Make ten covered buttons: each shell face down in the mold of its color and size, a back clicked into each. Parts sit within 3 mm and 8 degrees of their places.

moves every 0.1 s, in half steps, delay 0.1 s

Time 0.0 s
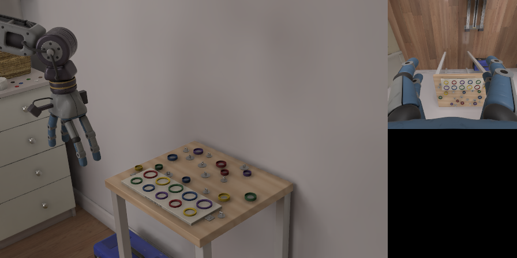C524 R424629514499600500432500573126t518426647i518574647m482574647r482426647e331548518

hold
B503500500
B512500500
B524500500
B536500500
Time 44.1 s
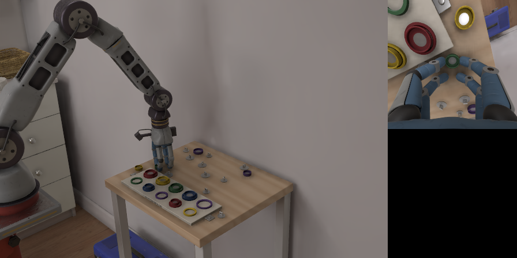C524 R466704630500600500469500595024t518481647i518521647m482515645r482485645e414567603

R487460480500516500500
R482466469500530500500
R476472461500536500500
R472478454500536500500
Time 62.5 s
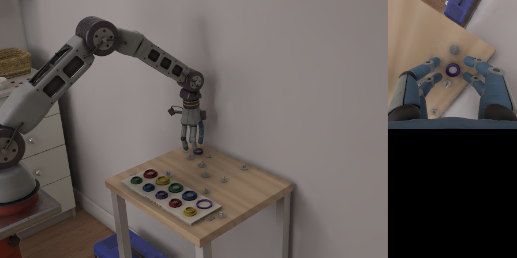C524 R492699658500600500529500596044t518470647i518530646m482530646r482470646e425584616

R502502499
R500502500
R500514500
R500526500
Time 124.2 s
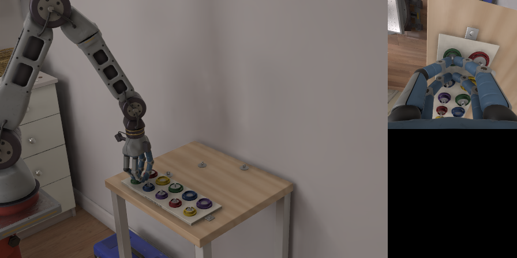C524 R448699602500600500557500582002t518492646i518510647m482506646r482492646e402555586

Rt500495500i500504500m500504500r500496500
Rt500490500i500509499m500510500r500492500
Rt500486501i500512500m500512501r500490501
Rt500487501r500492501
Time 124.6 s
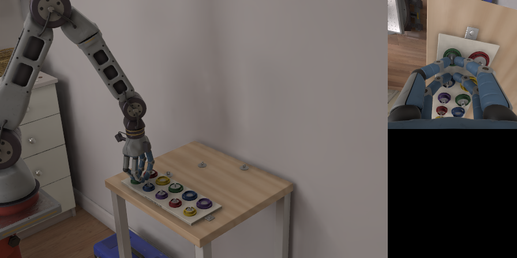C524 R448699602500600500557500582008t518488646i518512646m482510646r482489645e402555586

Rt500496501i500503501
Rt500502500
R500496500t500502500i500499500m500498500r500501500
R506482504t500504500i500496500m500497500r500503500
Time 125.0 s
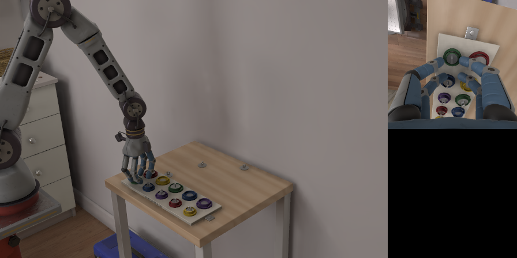C524 R448699602500600500557500582026t518478647i518520647m482519647r482481646e402555586

R515468508500498500500t500501500i500498500m500498500r500501500
R522470513500486500500t500509497i500488496m500489496r500511496
R527478518500472500500t500502500i500499500m500499500r500501500
R534484523500466500500t500503499i500496499m500495499r500504499
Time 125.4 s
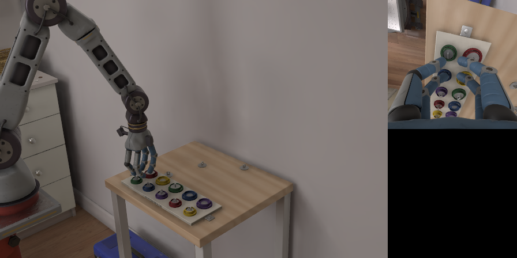C524 R451694603500600500554500584018t518482646i518516646m482515646r482485646e400554586

R540486525500466500500t500511496i500484494m500484493r500515494
R541492524499466498500t501500500i500500501m500501500r500500501
R541496524499466498500t500497502i500505503m500507503r500494503
R540500526500466500500i500510504
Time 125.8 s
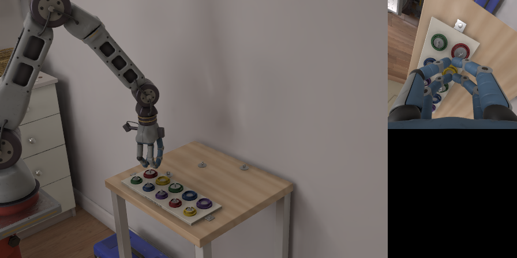C524 R459691608500600500531500595000t518491644i518506643m482506643r482493643e402555588

R540506526500466500500
R540510525500466500500m500502500r500498500
R539514523500466500500
R536520522502468499500
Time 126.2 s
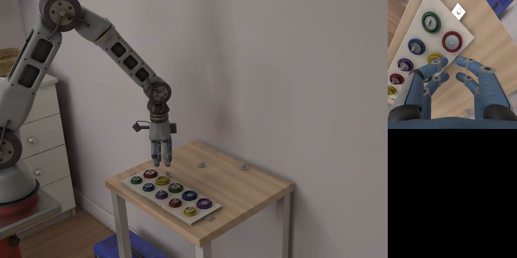C524 R468692614500600500505500600015t518485647i518515647m482515647r482485647e408560591

R530526519502468499500
R519526511500466500500
R509522504500468500500
R503512501499480498500
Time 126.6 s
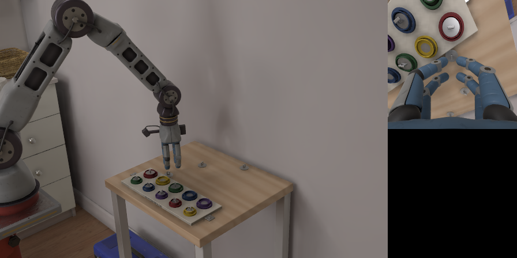C524 R475697618499600500479500598015t518485647i518515647m482515646r482485646e415565594

R500506500
hold
hold
R500518500t500502500i500498500m500499500r500501500
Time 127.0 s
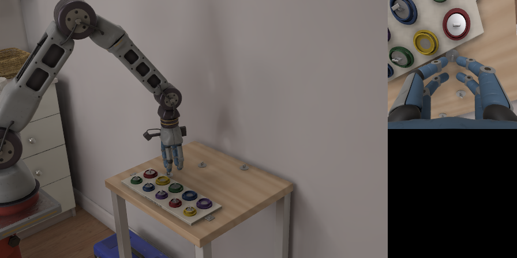C524 R475698618500600500471500596015t518485647i518515647m482515646r482485646e416566595

R500534500t500505500i500495500m500495500r500505500
R500526500t500505500i500495500
R500508500t500505500i500494500m500495500r500505500
Rt500505500i500494500m500495500r500505500
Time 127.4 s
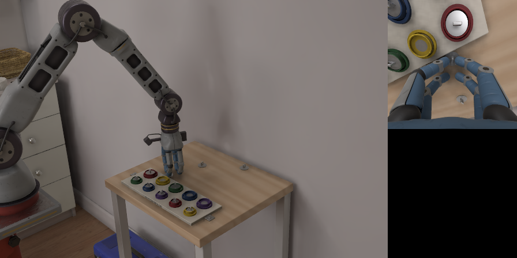C524 R475703618500600500471500596007t518489647i518512647m482512647r482488647e418568596

Rt500505500i500494500m500495500r500505500
Rt500501500i500499500m500495500r500505500
Rt500506497i500490496m500493497r500507497
Rt500517491i500475486m500479488r500521488
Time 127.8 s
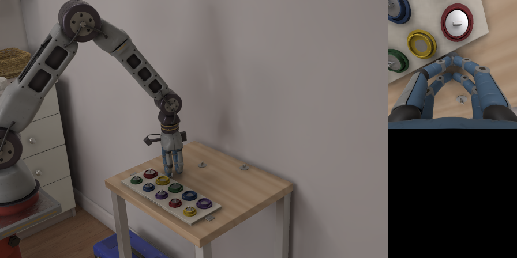C524 R475703618500600500471500596001t518492647i518509648m482507647r482493647e418568596

R499498498t500526484i500463474m500467476r500533476
R498480496t500528482i500461471m500465473r500535473
R498464492m500465474r500535474
R494456479
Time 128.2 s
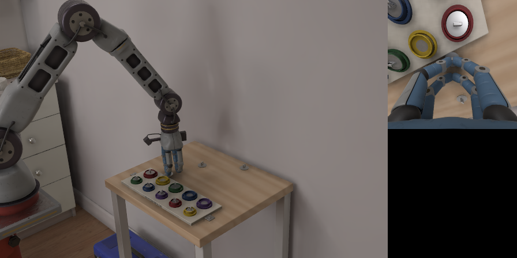C524 R475702618500600500471500596000t518494646i518507646m482505645r482495645e417567595

R493458463
R488470450
R485490445
R488508454
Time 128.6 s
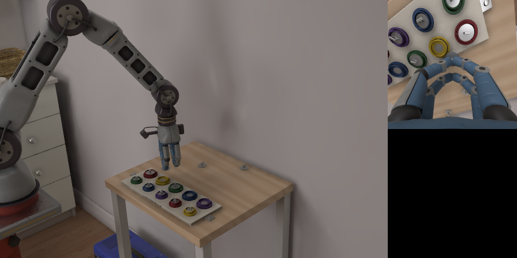C524 R473693610500600500471500596000t518494646i518507646m482505645r482495645e412561590

R494520471
R498514487
R498504496
hold
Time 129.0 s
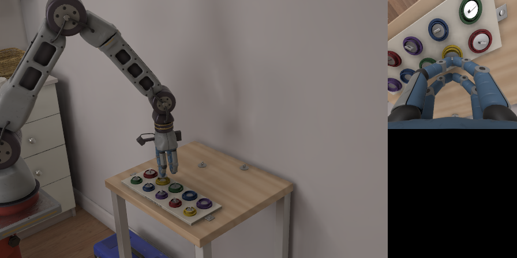C524 R471696603500600500471500596000t518494646i518507646m482505645r482495645e412561587

R500502500
hold
R500514500
R500526500
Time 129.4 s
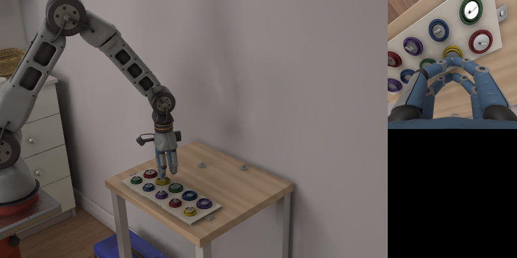C524 R471696603500600500471500596000t518494646i518507646m482505645r482495645e412561587

R500530500
R500526500
R500526500
R500530500
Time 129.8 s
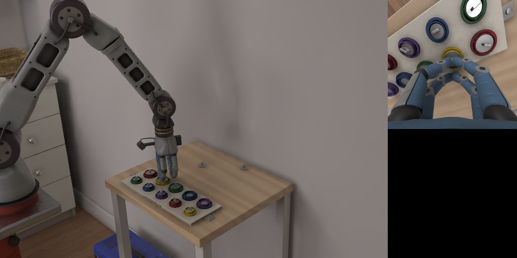C524 R471700603500600500471500596000t518494645i518507646m482505645r482495645e415563587

R500528500
R500524500
R500502500
R498480501
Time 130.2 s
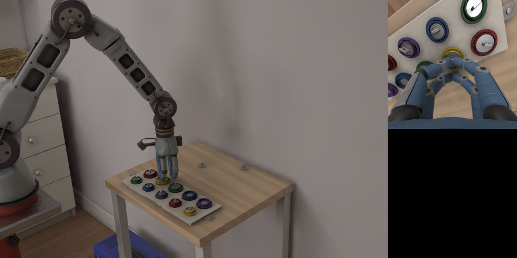C524 R471700603499600499471500596000t518494645i518507645m482505645r482495645e415564588

R498476501
R500486500
hold
hold
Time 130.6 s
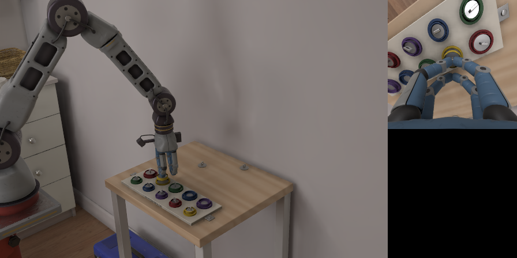C524 R471697603500600500471500596000t518494645i518507646m482505645r482495645e413562587

R500508500t500523487i500466478m500470480r500530480
R500516500t500510495i500484493m500486493r500514493
R501514502t500500499i500499500m500499500r500501500
Rt500499500i500501500m500501500r500499500
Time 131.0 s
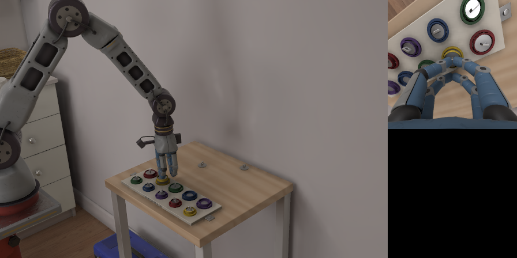C524 R471699603500600500471500596000t518494646i518507646m482505645r482495645e414562587

R500500500
Rt500500499i500500499m500500499r500500499
Rt500499499i500501499m500501499r500499499
Rt500495500i500504500m500505500r500495500
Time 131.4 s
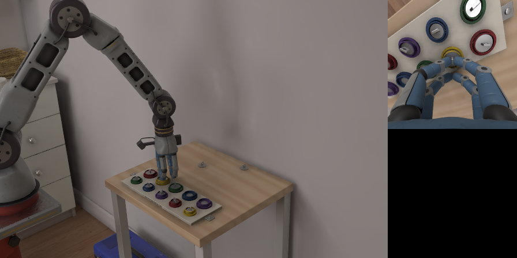C524 R471699603500600500471500596002t518492646i518510646m482507646r482493646e414563587

Rt500493501i500506500m500506501r500494501
Rt500496501i500504500
R501498502t500498501m500504501r500496501
R506484508t500498501i500501501m500503501r500497501
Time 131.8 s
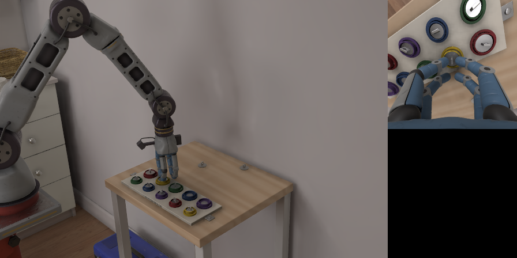C524 R471699603500600500471500596012t518486646i518514646m482512646r482488646e414563587

R515470517500498500500
R532466531500484500500
R547472548500470500500m500501500r500499500
R559482562500464500500
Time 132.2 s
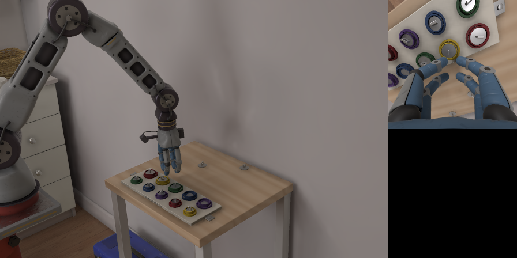C524 R475694607500600500466500594015t518484647i518515647m482515647r482485647e413562588

R566488567500464500500
R568498571500464500500
R568504571502462499500
R566516567502462499500
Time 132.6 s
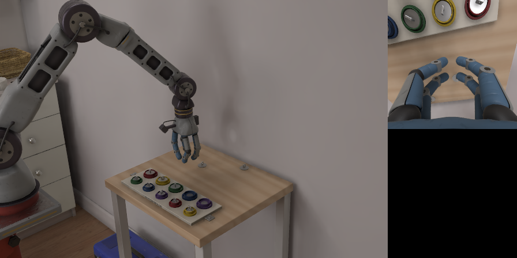C524 R489691621500600499442500582015t518484647i518515647m482515647r482485647e420569595

R560524559500464500500
R541532544500464500500
R524532526502466499500
R512520510502480499500
